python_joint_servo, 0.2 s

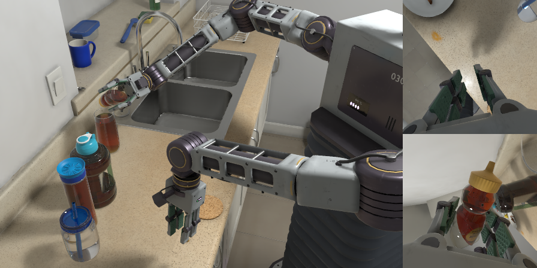R joints 32 89 -62 83 44 52 -14, 615 -566 259, 85 50 14, -19 56 -81, 56. L joints 92 5 -105 73 -92 76 -87, 613 -80 134, 13 6 -99, 40 -91 0, 29. Torso joints 492. Camera 875 490 893, -39 -70 -60, -87 49 0
right.servo_j([0.550, 1.547, -1.077, 1.452, 0.765, 0.916, -0.243])
right.gripper.move(0.056)
left.servo_j([1.609, 0.084, -1.840, 1.266, -1.603, 1.326, -1.527])
left.gripper.move(0.029)
torso.move(0.492)

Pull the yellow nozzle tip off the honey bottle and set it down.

right.servo_j([0.551, 1.514, -1.073, 1.385, 0.767, 0.977, 0.006])
right.gripper.move(0.053)
left.servo_j([1.609, 0.085, -1.840, 1.268, -1.603, 1.326, -1.526])
